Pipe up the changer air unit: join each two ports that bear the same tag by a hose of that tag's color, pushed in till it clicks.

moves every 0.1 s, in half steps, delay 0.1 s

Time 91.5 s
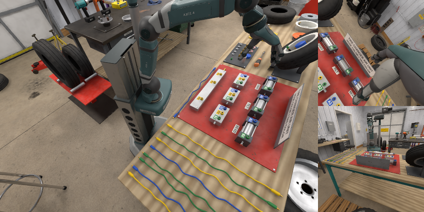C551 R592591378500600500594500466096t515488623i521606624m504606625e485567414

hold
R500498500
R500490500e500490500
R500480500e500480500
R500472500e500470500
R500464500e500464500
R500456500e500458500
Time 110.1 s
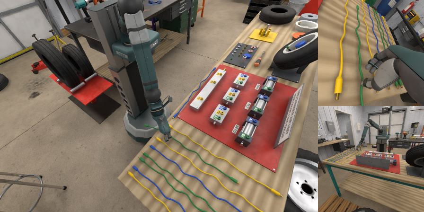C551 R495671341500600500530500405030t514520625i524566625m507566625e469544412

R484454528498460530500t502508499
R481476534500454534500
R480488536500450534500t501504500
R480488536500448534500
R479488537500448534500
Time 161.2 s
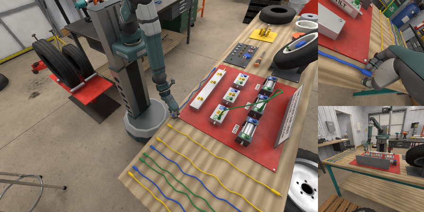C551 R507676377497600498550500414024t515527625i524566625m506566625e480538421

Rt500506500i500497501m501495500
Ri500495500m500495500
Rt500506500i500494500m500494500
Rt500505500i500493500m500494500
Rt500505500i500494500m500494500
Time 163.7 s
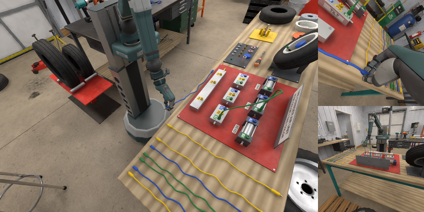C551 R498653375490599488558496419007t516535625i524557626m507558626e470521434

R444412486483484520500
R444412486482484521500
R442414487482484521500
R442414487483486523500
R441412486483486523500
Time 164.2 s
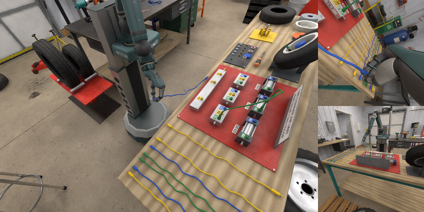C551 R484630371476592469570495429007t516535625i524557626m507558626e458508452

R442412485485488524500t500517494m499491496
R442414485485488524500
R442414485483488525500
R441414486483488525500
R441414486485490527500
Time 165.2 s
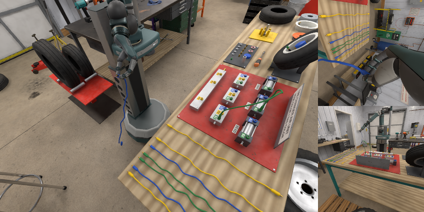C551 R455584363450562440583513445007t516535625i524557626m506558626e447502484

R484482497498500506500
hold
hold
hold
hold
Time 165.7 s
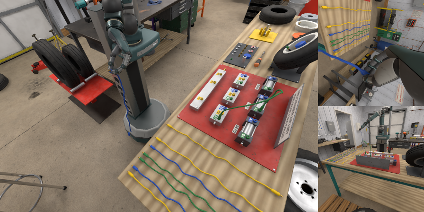C551 R451579362447558438582516446007t516535625i524557626m506558626e447502487

Rt499516494m500490495
hold
R501502498
hold
hold
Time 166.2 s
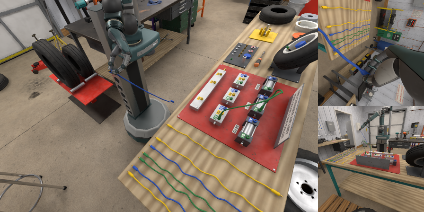C551 R451579362447558438582516446007t516535625i524556626m507558625e447502487

hold
hold
hold
hold
hold
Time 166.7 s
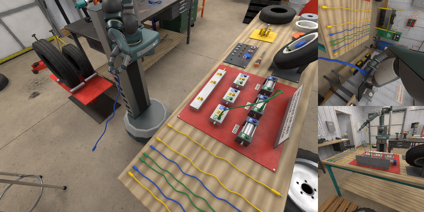C551 R451579362447558438582516446007t516535625i524556626m507557625e447502486

hold
hold
hold
hold
hold
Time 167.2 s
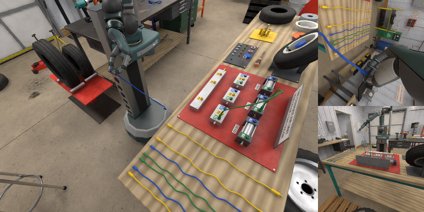C551 R451579362447558438582516446007t516535625i524556626m507557625e447502486

hold
hold
hold
hold
hold
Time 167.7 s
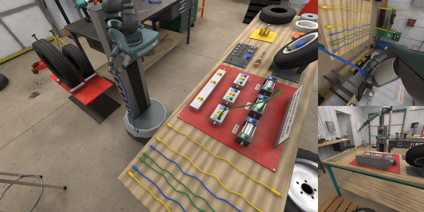C551 R451579362447558438582516446007t516535625i524556626m507557625e447502486

hold
B506500500
B519500500
B534500500
B547500500
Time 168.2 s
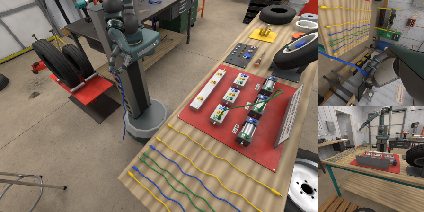C551 R453579360448558437582516446007t516535625i524556626m507557625e449502484

B555500500
B559500500
B558500500
B553500499
B543500499
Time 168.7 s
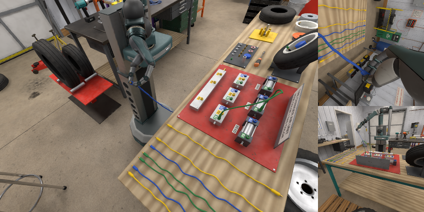C551 R475579342447558438582516446007t516535625i524556626m507557625e471502467

B530500500
B514500500
hold
hold
hold
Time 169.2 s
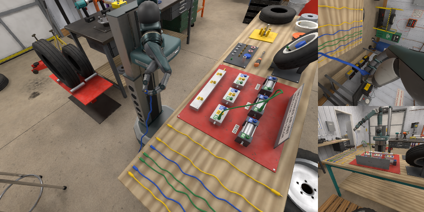C551 R486580333447558438582517445007t516535625i524556626m507557625e481502458

hold
R501500498
hold
hold
hold
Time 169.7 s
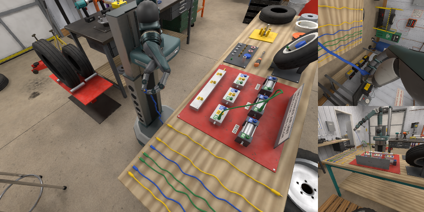C551 R485579334447558438582516445007t516535625i524556626m507557625e481502458

hold
hold
hold
hold
R495522509506502500500
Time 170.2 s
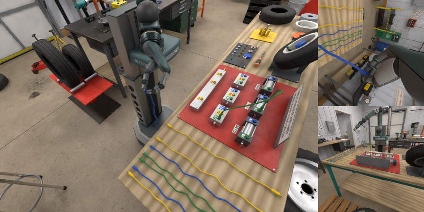C551 R485579334447558438582516445007t516535625i524556626m507557625e481502458

R490546518513502500500
R484570525519504503500
R478588531524504502500
R477596536527506502500
R477596536526506501500
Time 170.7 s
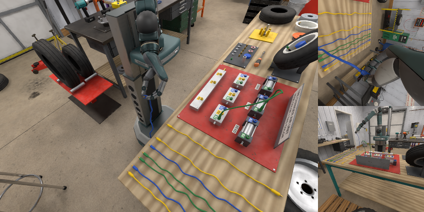C551 R482593339445564447581524446007t516535625i524556626m507557625e482502454

R481598531526504501500
R488600526526504501500
R507600511521500500500
R525596495515498497500t499516495i499493498m498490495
R549582474505494497500
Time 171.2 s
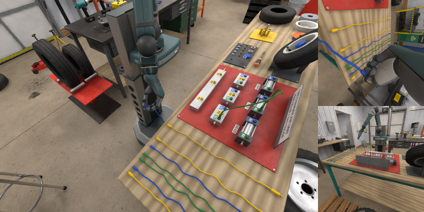C551 R479620347443574464579536450007t516535625i524556626m507557625e482504437

R566564457498492496500
R577544444492490493500
R583532440490490494500
R587526435488490492500
R588524434487492491500
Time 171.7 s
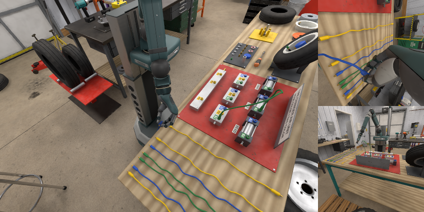C551 R494636335449576460584532456007t515534625i524556626m505557625e488512415

R588524434485492490500
R587524435488494490500
R587522435488494490500
R586522434488494490500
R587524435486494488500
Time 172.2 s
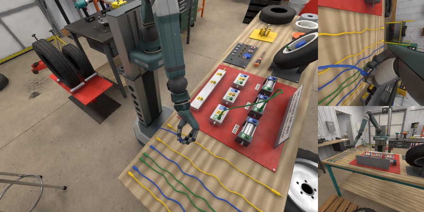C551 R516643317458575449588521458007t515534625i524555626m505557625e497522401

R584524435486496488500
R584524435488496487500
R584526435488498487500
R584528435489498485500
R582528436489500482500
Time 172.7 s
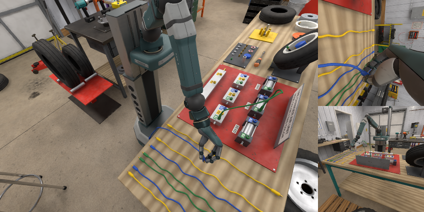C551 R537650299467573440591508460007t515534625i524555626m505557625e507537390

R574528442487502481500
R565528448488504480500
R560528451488504480500
R555530455490504478500
R553530456490506475500
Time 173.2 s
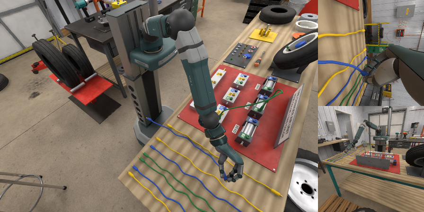C551 R556658284478572434590489458007t514534625i524555626m505557625e515556382

R551532456489506472500
R548534457489506472500
R546534458489506472500
R544532461491506474500
R538528464492504475500
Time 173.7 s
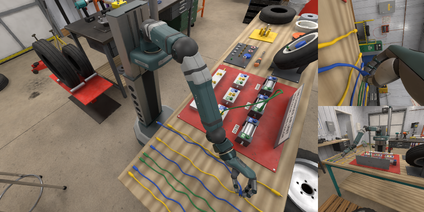C551 R569667272490570429582466455007t514534625i524555626m505557625e519578378

R530520471493504481500
R521514481493502486500t503510496i499496498m500498500
R512506492497500492500t502503498i500501499m501502501
Rt501491501i501510501m501510502
Rt501483502i502515501m501515502
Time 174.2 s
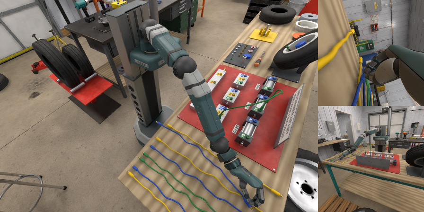C551 R576673266499567426575452455000t514544622i523552624m505552623e520596379

Rt500483503i500514501m500513502
Rt500488502m500508501
R500500500500500500500t500491501
Rt500493500
Rt500495500
